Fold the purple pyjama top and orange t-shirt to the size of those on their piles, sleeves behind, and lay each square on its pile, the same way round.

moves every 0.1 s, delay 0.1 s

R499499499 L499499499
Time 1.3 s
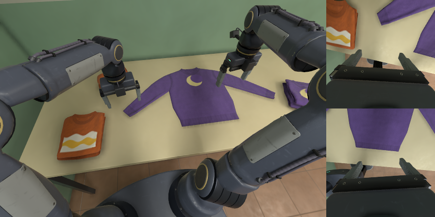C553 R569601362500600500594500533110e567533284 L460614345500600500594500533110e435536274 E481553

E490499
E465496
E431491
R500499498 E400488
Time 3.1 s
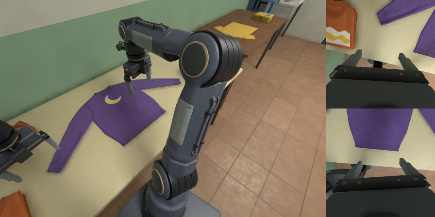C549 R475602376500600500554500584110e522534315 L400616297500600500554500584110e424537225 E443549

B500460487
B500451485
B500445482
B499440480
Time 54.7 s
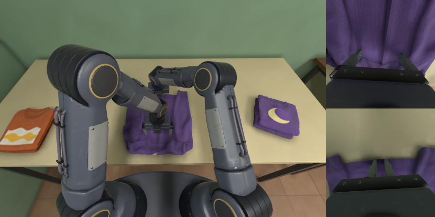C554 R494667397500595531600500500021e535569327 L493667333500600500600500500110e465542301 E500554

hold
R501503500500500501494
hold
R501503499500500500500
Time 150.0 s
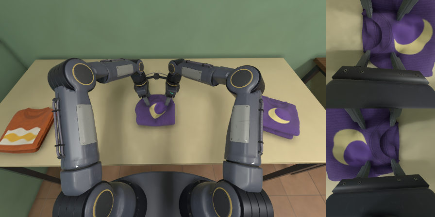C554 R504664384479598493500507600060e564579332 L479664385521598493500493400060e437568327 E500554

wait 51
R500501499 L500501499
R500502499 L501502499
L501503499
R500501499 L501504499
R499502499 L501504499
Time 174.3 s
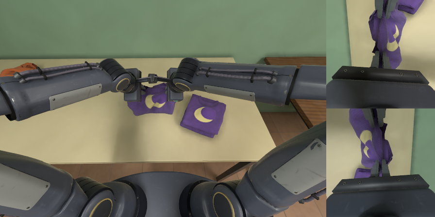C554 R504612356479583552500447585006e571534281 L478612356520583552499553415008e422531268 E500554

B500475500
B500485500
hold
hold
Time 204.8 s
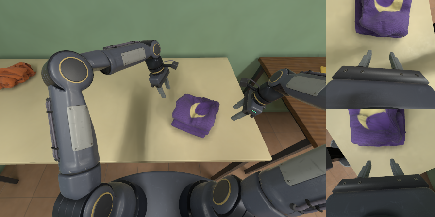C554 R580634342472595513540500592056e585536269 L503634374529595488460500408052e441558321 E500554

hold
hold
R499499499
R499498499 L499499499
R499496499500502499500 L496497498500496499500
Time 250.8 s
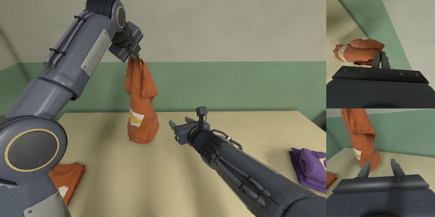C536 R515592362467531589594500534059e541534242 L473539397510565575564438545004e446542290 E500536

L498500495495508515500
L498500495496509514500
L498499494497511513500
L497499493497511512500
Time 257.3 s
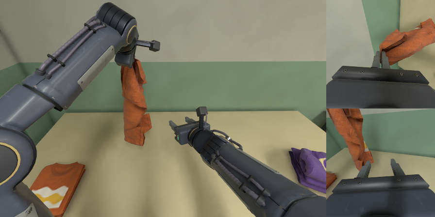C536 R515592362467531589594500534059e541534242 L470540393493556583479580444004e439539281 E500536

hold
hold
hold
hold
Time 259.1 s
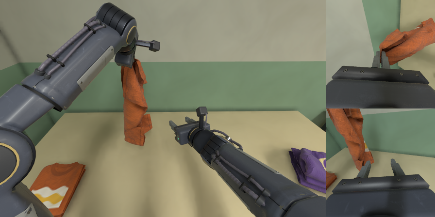C536 R515592362467531589594500534059e541534242 L470540393493556583479580444004e439539281 E500536

R497487504502493500500
R495481509503489501500
R493478512503486502500
R493475514504486502500e547505525
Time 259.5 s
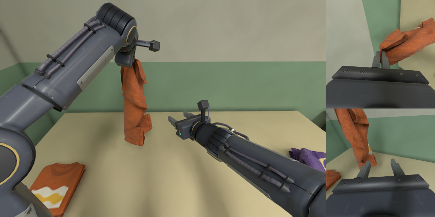C536 R512585366454528584588500548059e560534249 L470540393493556583479580444004e439539281 E500536

R493473515505486502497e515503519
R489476515504485502500
R486479516502484502493
R485482518502484502500
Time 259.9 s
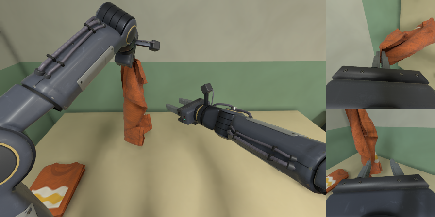C536 R508574374434521572574500567052e558534257 L470540393493556583479580444004e439539281 E500536

R485482520502485503500e457502533
R487486517502488502500e460505531
R489489512502491502500e469506525
R494493506502495501500e483504515
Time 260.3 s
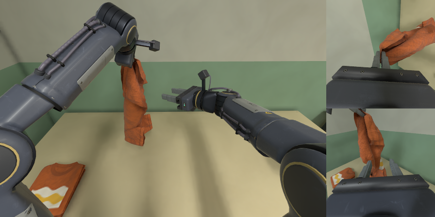C536 R503569380423518562563500578052e543535269 L470540393493556583479580444004e439539281 E500536

R498497501501498500500
hold
hold
hold
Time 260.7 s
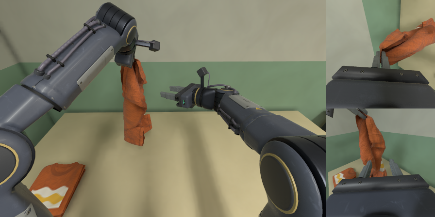C536 R502569381422518560561499579052e541536270 L470540393493556583479580444004e439539281 E500536

hold
hold
hold
R497498497501504501500
R493497495501508501500
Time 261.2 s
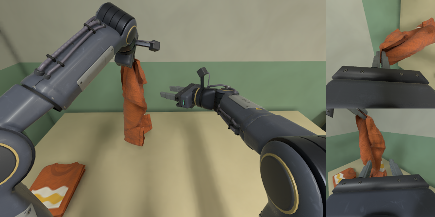C536 R502569381423518561562499579052e541535269 L470540393493556583479580444004e439539281 E500536

R488496493501512501500
R486495493501515502497
R485495494501517502500
R485496496501517501500
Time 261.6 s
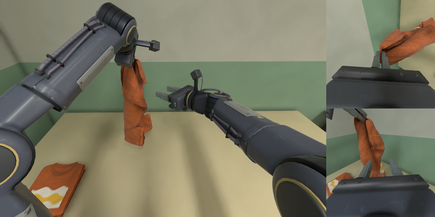C536 R497567379435515575575500566052e540534259 L470540393493556583479580444004e439539281 E500536

R484497497501517501495
R484497499502518501493
R484496500502518501500
R485495501502516501500
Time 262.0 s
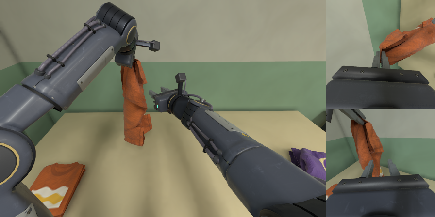C536 R491566378456513589590500545042e523537251 L470540393493556583479580444004e439539281 E500536

R491496501501510501500e473511492
R497498500501504500500e499501500
Re513495504
Re514494505
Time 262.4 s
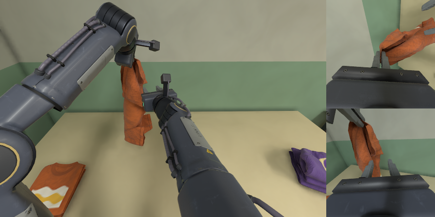C536 R487565379467511594594500533042e519539249 L470540393493556583479580444004e439539281 E500536

R500499498500500500497e512495504
R498499500500503500500e496501500
R495499501501506501500
R494498500501505500500
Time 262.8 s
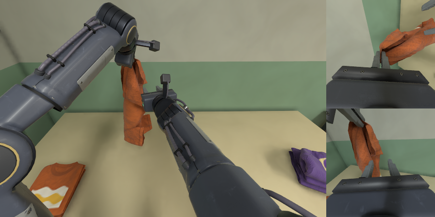C536 R486565379471511595596500529039e517540249 L470540393493556583479580444004e439539281 E500536

hold
hold
hold
hold
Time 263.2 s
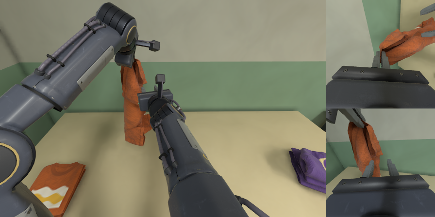C536 R486565380473511596596500528039e514541248 L470540393493556583479580444004e439539281 E500536

hold
hold
hold
hold
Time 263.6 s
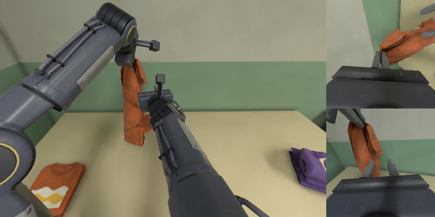C536 R486565380473511596596500528039e514541248 L470540393493556583479580444004e439539281 E500536

hold
hold
hold
hold
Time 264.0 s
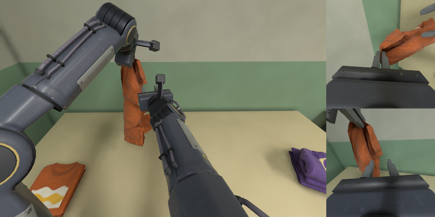C536 R486565380473510596596500528039e514541248 L470540393493556583479580444004e439539281 E500536

hold
R500499499
R499498502500501501500
R497497506500502501500
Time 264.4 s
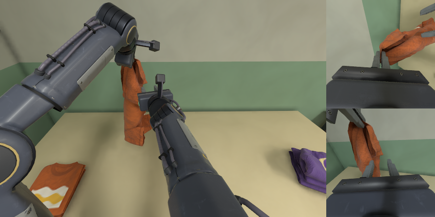C536 R485565380473510596596500527039e514541248 L470540393493556583479580444004e439539281 E500536

R494497512500503500500
R493496515500504500500
R494497517500505500500
R495498517500506500500
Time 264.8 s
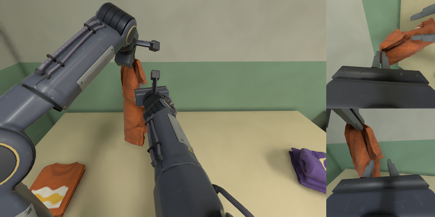C536 R483564387479511597598501521039e508544253 L470540393493556583479580444004e439539281 E500536

R496500518500506500500
R497500518500505500500
R499500514
R500500509501502500500
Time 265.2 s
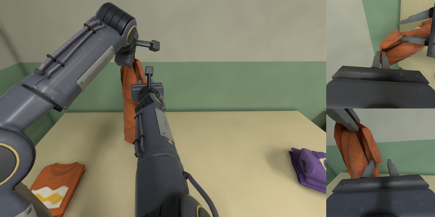C536 R481564394485511598599500515039e502549259 L470540393493556583479580444004e439539281 E500536

R501500504
hold
hold
hold
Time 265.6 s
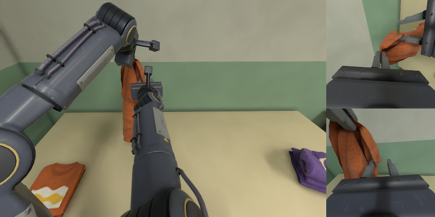C536 R481564395486510599599500514039e500550260 L470540393493556583479580444004e439539281 E500536

hold
hold
hold
R501498498
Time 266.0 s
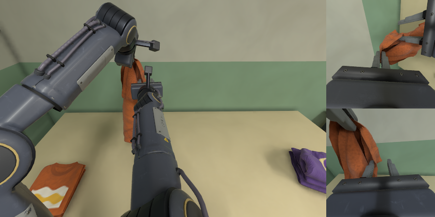C536 R481564395486510599599500514039e500550260 L470540393493556583479580444004e439539281 E500536

hold
hold
hold
hold
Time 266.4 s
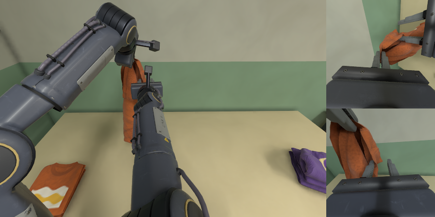C536 R481564395486510599599500514039e500550260 L470540393493556583479580444004e439539281 E500536

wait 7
R502496498
R502493497
R502493497
R501496499
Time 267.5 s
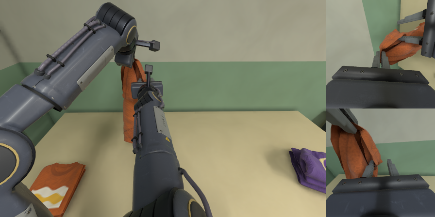C536 R481562395486510599599500514039e501549260 L470540393493556583479580444004e439539281 E500536

R501498502
R501499504499500500500
R501499503
hold
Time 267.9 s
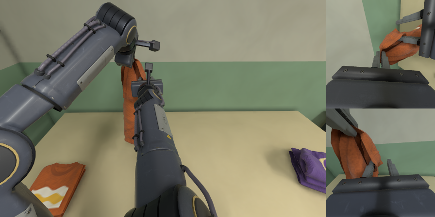C536 R481562396486511598599500514039e502548261 L470540393493556583479580444004e439539281 E500536

hold
hold
hold
hold
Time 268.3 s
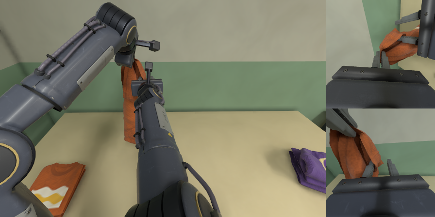C536 R481562396486511598599500514039e502548261 L470540393493556583479580444004e439539281 E500536

hold
hold
hold
hold
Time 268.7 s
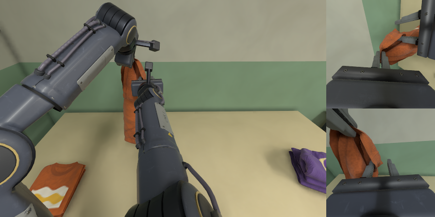C536 R482562396486511598599500514039e502548261 L470540393493556583479580444004e439539281 E500536

hold
R501500500500500500496
R502500501500500500492
R502500502
R501499502501500500487
R501500502
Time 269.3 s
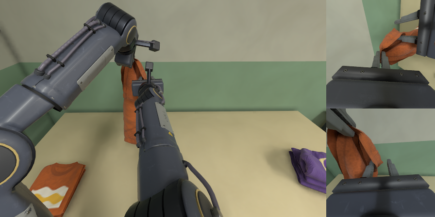C536 R482562398486511598599500514026e502549262 L470540393493556583479580444004e439539281 E500536

R502500502500500500495
R502500502
R502500501500500500496
R501500501
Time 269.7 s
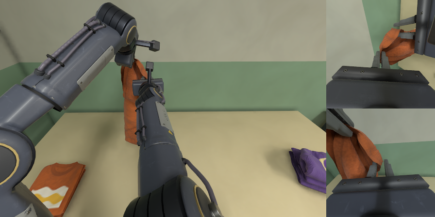C536 R482562399486511598599500514017e502549264 L470540393493556583479580444004e439539281 E500536

R501500502500500500495
R501500502
R501500502
hold
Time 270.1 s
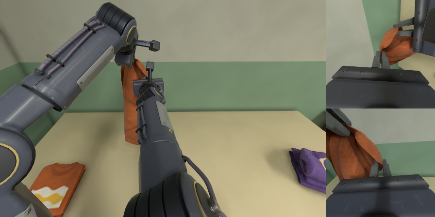C536 R482563400486511598599500514012e502549265 L470540393493556583479580444004e439539281 E500536

hold
R501499498500500500488
hold
R501499499
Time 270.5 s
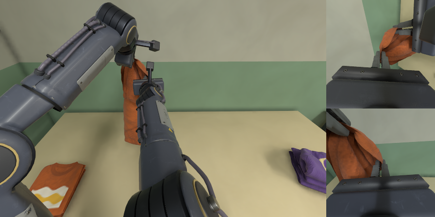C536 R482563400486511598599500514002e502549265 L470540393493556583479580444004e439539281 E500536

hold
hold
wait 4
R503498498500498497500 L501499498500501498500
R506497498501496494500 L501500498500502496500
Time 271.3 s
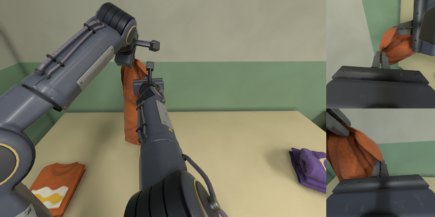C536 R482563400485511598599499515002e504548265 L470540393494556583479580444004e439539281 E500536

R509496498501493490500 L501501498501503494500
R509495498501491487500 L501502498502504492500
R509494497500491486500 L501502498501505491500
R509493497501491485500 L501503498501505491500
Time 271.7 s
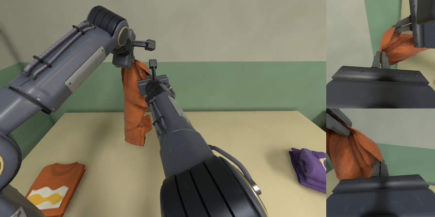C536 R486561400476514596594479527002e517541268 L470541392506555584486583447004e435539279 E500536

R509492497501490485500 L502504498501505491500
R508493497500490486500 L502504498502505492500
R509491497501491487500 L501503498502505492500
R508491497501492487500e542497512 L501504498501504492500
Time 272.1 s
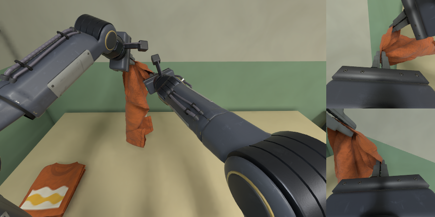C536 R489558399467518593585462537002e537537272 L470543392517552584492586449004e430539275 E500536

R506492497501493488500e526499507 L501503498501504493500
R504493497500493490500e512500503 L501503499501503494500
R503495497500493491500e505500501 L501502498501503494500
R504493497501493489500e505500502 L501503498500503493500
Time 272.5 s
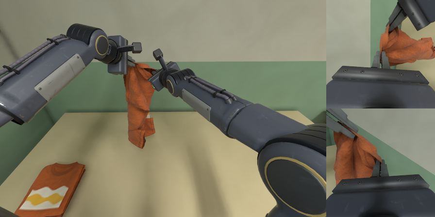C536 R491555399461524589574450545002e544536274 L470545392526549583498587450004e427539273 E500536

R505491497502493487500e506500502 L502504498499503490500
R506489497502494485500e504500502 L503506498497503487500
R506488497502495485500e500500501 L505507498496503485500
R506487497502495485500e497500500 L506508498496503484500
